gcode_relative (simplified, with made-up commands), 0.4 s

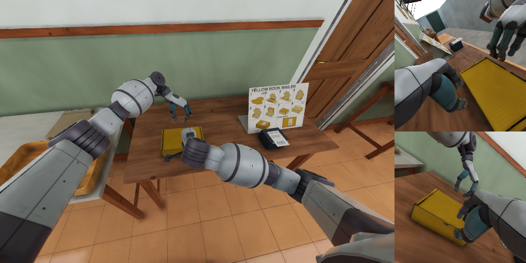R 601 -27 910, 26 -2 -97, 97 -3 26, 31, tips 22 33 153, 30 84 154, 6 85 154. L 813 -2 912, -17 -1 -99, 17 99 -4, 37, tips 21 -29 153, 30 -86 155, 6 -86 154. Base. Head -9 47. Camera 186 -10 1460, 67 -10 -73, -15 -99 0

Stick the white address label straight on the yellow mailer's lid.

T1 G91 G1 X-16.0 Y-110.0 Z3.8 A-0.2 B-2.2 C1.0 S26.3
T1 M100 (thumb) 0.1 2.7 -0.9
T1 M100 (index) 0.1 -1.3 0.0
T1 M100 (middle) 0.0 2.7 0.1
T2 G91 G1 X-26.4 Y-17.0 Z-1.8 A-11.6 B-7.0 C9.3 S31.0
T2 M100 (thumb) 0.2 -0.2 0.1
T2 M100 (index) 0.0 0.8 0.0
M100 (base) -0.2 -0.4 0.0
